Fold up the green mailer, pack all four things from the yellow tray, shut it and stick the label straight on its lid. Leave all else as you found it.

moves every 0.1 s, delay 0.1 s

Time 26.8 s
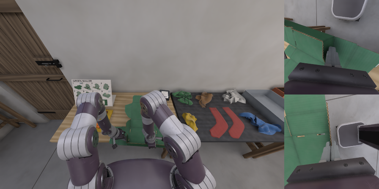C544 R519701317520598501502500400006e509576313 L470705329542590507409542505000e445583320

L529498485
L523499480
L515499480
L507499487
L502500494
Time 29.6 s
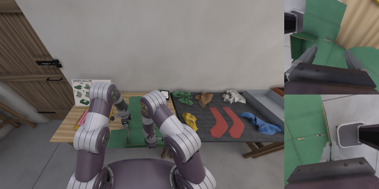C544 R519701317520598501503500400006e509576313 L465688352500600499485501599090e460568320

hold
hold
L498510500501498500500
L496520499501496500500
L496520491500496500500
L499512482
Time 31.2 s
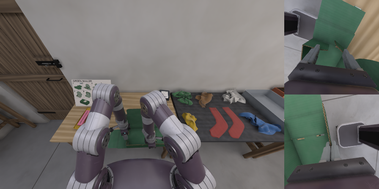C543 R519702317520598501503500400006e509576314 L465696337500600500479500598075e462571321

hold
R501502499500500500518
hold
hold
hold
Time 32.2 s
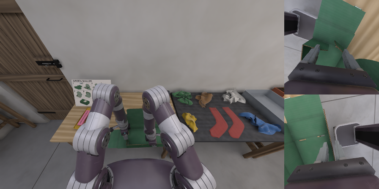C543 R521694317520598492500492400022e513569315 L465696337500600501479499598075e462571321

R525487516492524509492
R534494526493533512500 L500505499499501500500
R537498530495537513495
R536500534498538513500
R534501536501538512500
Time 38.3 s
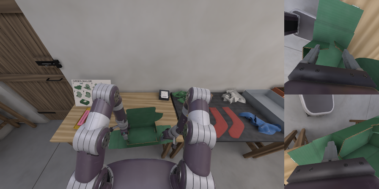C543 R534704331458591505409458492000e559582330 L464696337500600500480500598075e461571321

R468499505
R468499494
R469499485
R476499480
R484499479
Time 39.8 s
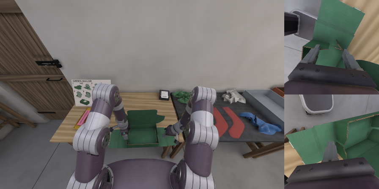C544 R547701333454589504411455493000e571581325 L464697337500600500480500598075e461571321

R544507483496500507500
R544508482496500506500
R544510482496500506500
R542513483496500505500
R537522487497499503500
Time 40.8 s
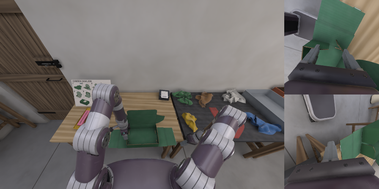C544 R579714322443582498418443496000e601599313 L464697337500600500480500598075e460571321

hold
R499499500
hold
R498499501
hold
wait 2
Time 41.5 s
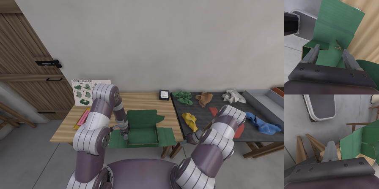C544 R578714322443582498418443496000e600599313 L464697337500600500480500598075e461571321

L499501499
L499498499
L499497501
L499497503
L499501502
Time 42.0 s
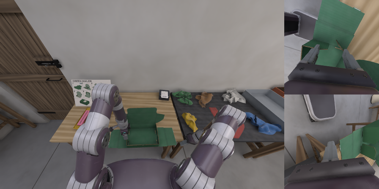C544 R578714322443582498418443496000e600599313 L464696337500600500480500598076e460570320

L499504501
hold
hold
L500504500
hold
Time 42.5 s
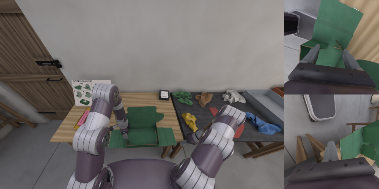C543 R578714323443582498418443496000e600599314 L464696338500600500480500598075e460571321

hold
R497511497
R492520496
R482516496
R474504498500501500500
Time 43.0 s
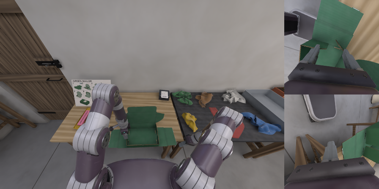C543 R575720321443582498418443496000e600604315 L464696338500600500480500598075e460571321

R478490499
R487480499
R492469499500500500500
R488461499
R482456503
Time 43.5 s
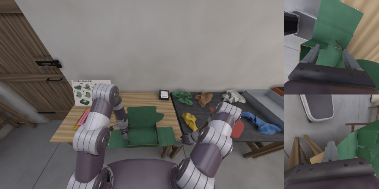C543 R567708321443582498418443497000e594592316 L464696338500600500480500598075e460571321

R478457507500500500514
R477462508500499497500
R477469507500500494517
R474476507500500492500
R470482507500500491515
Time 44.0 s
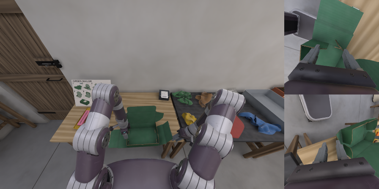C543 R556691325451587499413451497030e578573316 L464696338500600500480500598075e460571321

R472488507500500493500
R476491506500500495515
R480492504
R483492502500500500508
R484492500 L500504499
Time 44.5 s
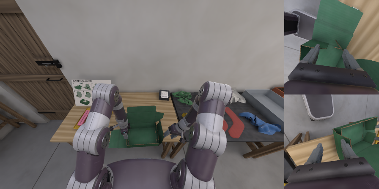C543 R545686328458591498409458497067e565566317 L464696338500600500480500598075e461571321

R486493499500500500500
R491496499
hold
hold
hold
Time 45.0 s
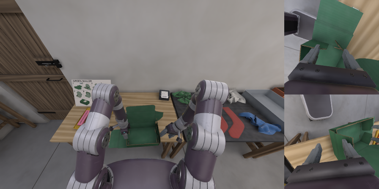C543 R541684327458591498409458497068e561564316 L464696338500600500480500598075e461571321

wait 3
R500500499
hold
hold
R499499499
R497499499500500501503
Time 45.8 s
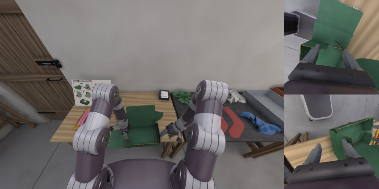C544 R541684327458591498409458497068e562564316 L464696338500600500480500598075e461571321

R487502503500499504500
R477505506500498507500
R473509505500498508500
R474513501499499509500
R475517498496500513500
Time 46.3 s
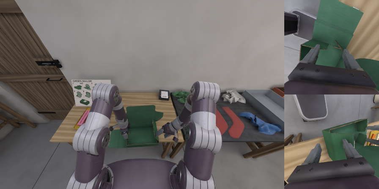C543 R531688329448585496415448495070e559570322 L464696338500600500480500598075e461571321

R477519498493501514493
R485518499491500500500
R493515498491498483492
R497512498491496472500
R499511497492495468492
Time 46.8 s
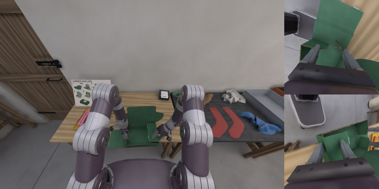C543 R524697328457588482410456501055e548577329 L464696338500600500480500598075e461571321

R502510499495494467500
R502510501496493469500
R501508501498494477500
R501505501
hold
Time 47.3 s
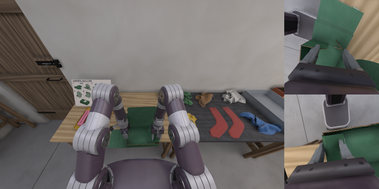C544 R525700328499596473400497494047e530577327 L465696338500600500480500598075e461571321

hold
hold
R502505498497498490503 L501502498
R504510497494496481506 L501500498
R506516498493496483500
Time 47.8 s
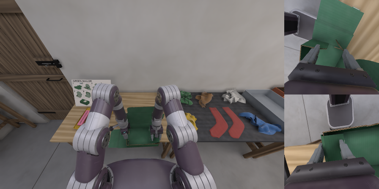C544 R526702328512595470401510492053e524581328 L464696338500600500480500598076e461571321

R507518499493497490490
R508515498494498494488
R508509499495499496478
R506504499496501501500
R504504498495503505490
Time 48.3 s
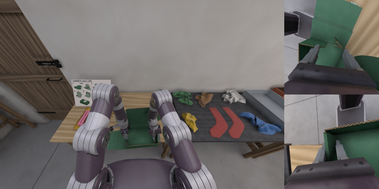C544 R529707328520590460402517488028e523590332 L465696338500600500480500598076e461571321

R504504497494505511490
R503503497495507513490
R503500497497505509482
hold
R500499498
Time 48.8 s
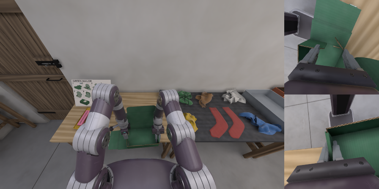C544 R530707327503589454400500494013e531590334 L464696337500600500480500598076e461571320

hold
hold
hold
R500502500499502500508
R500504499
R500508499
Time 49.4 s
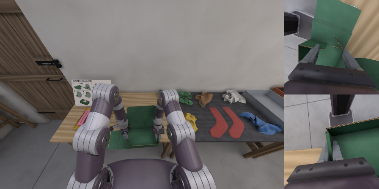C544 R530708328503588453400501495013e531591334 L465696338500600500480500598075e461571321

R500512500
R500514499500501500508
R500514499 L500500500
R500512497
R500512497
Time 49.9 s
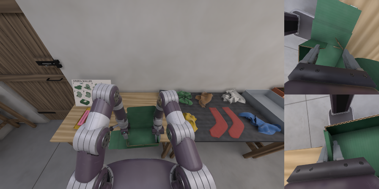C543 R530710329503590457400501495015e531592336 L464696338500600500480500598076e461571322

hold
hold
R501507496
R501504495
hold
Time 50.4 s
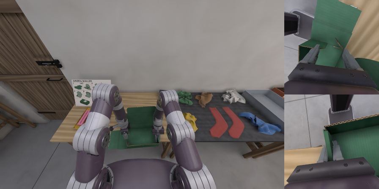C543 R530711329503591458400501495014e531592335 L465696338500600500480500598076e461571321

hold
hold
R500507496
R500509496
R501511496
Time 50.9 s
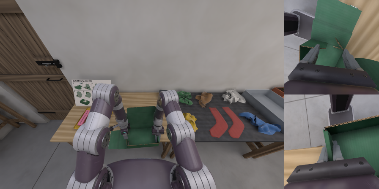C543 R530711329503591458400501495014e531592336 L464696338500600500480500598076e461571322

R501512495
R501512495
R501511495
R501507494
R501503494
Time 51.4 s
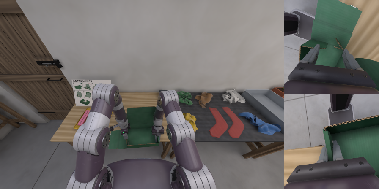C543 R530711330502591460400501495014e531592336 L465696338500600500480500598076e461571322

hold
R501503494
hold
hold
R501504495 L497490499499493497488
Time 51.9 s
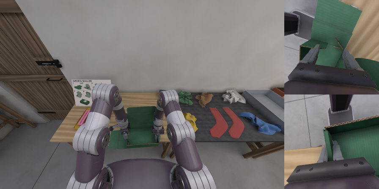C543 R530710329502591458400500495014e531592335 L465696338500600500480500598076e461571321

L493483498498485493466
L490487498497477488500
L488497498497472485476
L487501499497469483500e464506499
L487501500497469483487
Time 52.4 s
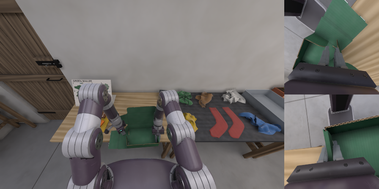C543 R530711329502591458400500495014e532592335 L459692337522598500444513581019e447569318

L487503501496469483500
L486506502496468484495
L486510505495468484500
L487514506495469484500
L488518507495470484500
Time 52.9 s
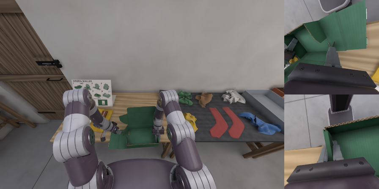C543 R530711329502591458400500495014e532592335 L452696339547587512416540537000e429578319

L492519508495471486500
L508517506498479490500
L527513504502489495500
L539509502503496499500
L543505500503499501500
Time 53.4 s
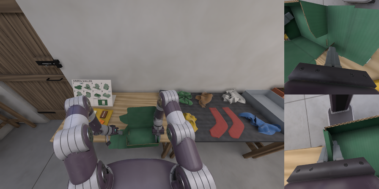C543 R530711329502591458400501496014e532592335 L459705342555579527416554510000e428589321

L543501501505500501500
L541500504507500501500e538503504
L535499511509500502500
L527499516510500503500
R501504495494500500500 L519499521510500503500
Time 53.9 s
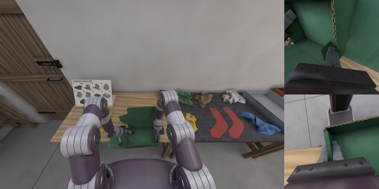C543 R530711329502591458400500496014e532593335 L476706347551577537415550515000e446592323

L513499521508500502500
L507499514505500501500
L500499502501500500500
L488497485494501498500
L475496471487501497500
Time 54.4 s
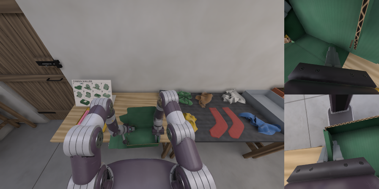C543 R530711329502591458400500496014e531593335 L478705350551576540414548517000e448592322

L463496471484501496500
L457497478484501496500
L454499480486501497500
L454501477488501499500
L456503473490501499500
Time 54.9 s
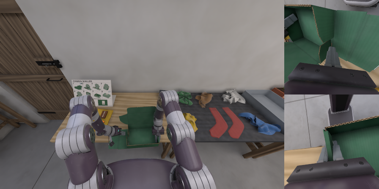C544 R530711329502591458400500495014e532593335 L456704338556580520417556505000e425588320

L457504469491501499500
L458504467491500500500
L458505468491500500500
L458507469491501500500
L459510471492501500500
